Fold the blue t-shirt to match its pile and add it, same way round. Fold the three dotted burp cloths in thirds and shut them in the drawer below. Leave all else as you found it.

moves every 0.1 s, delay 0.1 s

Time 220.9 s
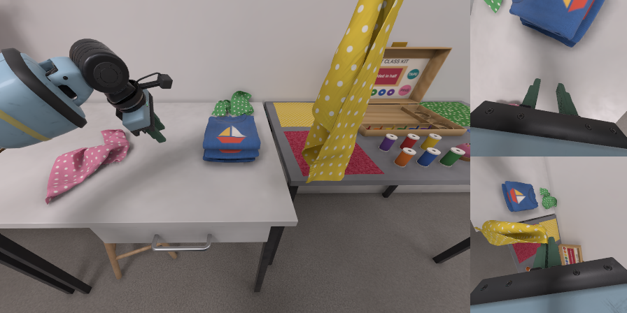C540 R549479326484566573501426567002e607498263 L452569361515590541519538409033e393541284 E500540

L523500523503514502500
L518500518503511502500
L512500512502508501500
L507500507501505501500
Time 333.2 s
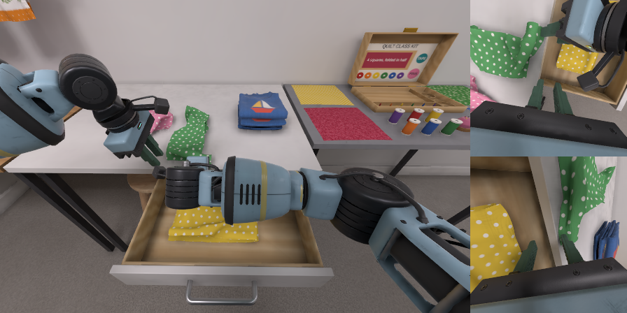C542 R477603342502567574502426567048e553564291 L450578335518596520498521402021e381540276 E500542

R500501499
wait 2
R500499500
R500497502
R501497506
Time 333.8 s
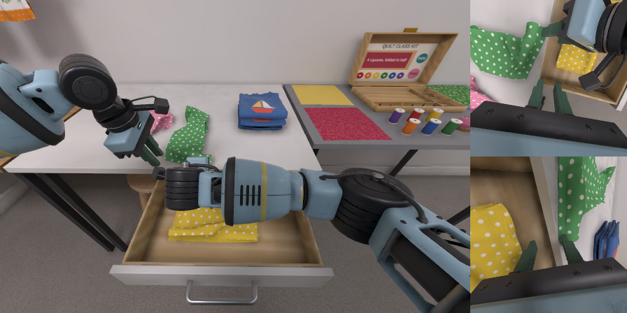C542 R477602342502568574501426568048e553564291 L450578335518596520498521402021e381540276 E500542

R502498508
R502500508
R501501506
R501502503
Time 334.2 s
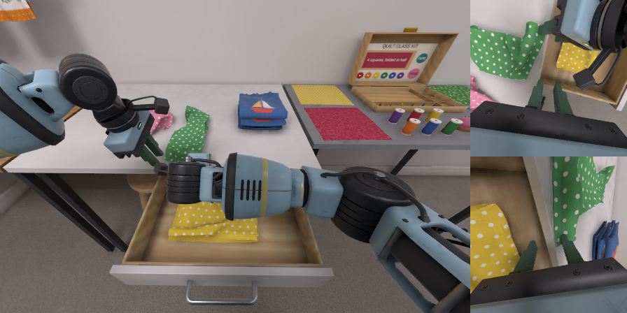C542 R477602344502568574502426568048e553564291 L450578335518596520498521402021e381540276 E500542

R500503501
R500503500
hold
R500502498
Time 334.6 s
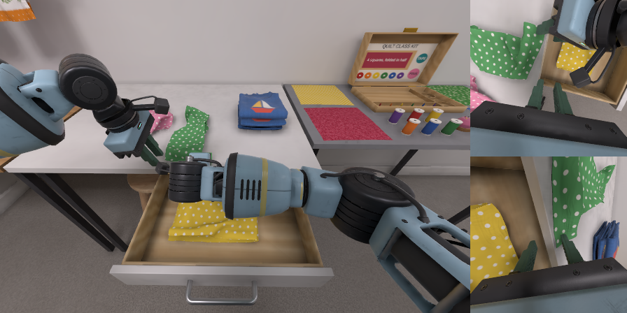C542 R478603345502567574502426567048e553564291 L450578335518596520498521402021e381540276 E500542

R500502495
R500502492
R500502491
R501502492
